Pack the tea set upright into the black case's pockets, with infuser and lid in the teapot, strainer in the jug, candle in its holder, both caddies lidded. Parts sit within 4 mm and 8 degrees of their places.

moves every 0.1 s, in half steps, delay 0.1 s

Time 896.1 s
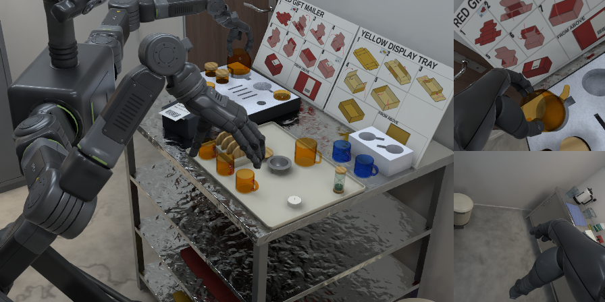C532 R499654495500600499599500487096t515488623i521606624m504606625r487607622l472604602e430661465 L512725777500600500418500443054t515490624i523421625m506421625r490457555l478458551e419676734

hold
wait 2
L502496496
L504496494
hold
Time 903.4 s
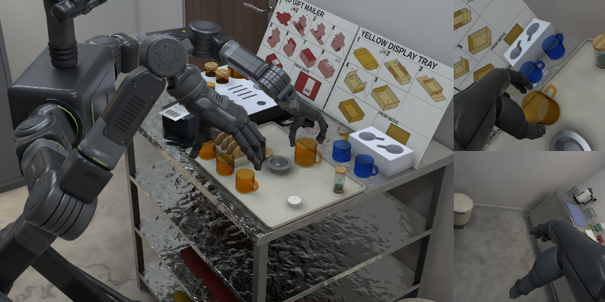C532 R499654495500600500599500487096t515488623i521606624m504606625r487607622l472604602e430661465 L558740645500600500405500470064t515494625i524414625m506414625r490459566l479461559e483683699

L498502502t500496500i500505500m500505500
Lt500496500i500505500m500505500
Lt500499500i500501500m500501500
Lt500493500i500502500m500502500r500500499l500500499
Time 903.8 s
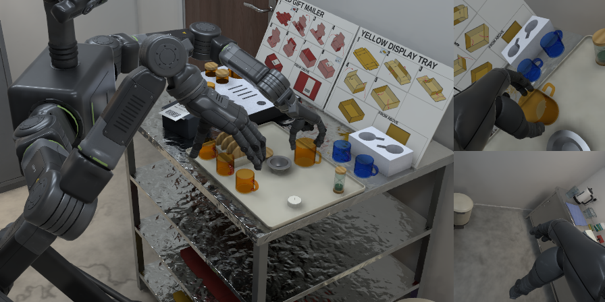C532 R499654495500600500599500487096t515488623i521606624m504606625r487607622l472604602e430661465 L558741645500600500405500470059t515492625i524418625m506418625r490459566l479461559e483684699

Lt500487499i500505500m500504499r500500497l500500497
Lt500484499i499507500m500506499l501500497
Lt501486499r500500497
L500494502t501485499i499509499m500509498r500500497l501499497
L498476502
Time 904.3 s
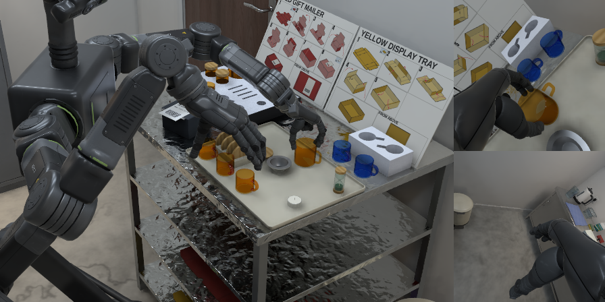C532 R499654495500600500599500487096t515488623i521606624m504606625r487607622l472604602e430661465 L558741645500600500405500470057t515490624i524418626m506418625r491460562l479461556e483684699

L498452508r499500497
L493426526r499500497l500500498
L488412550500502500500e474460537
L481422573500504500500m500507499r500499497l500500498e458464554
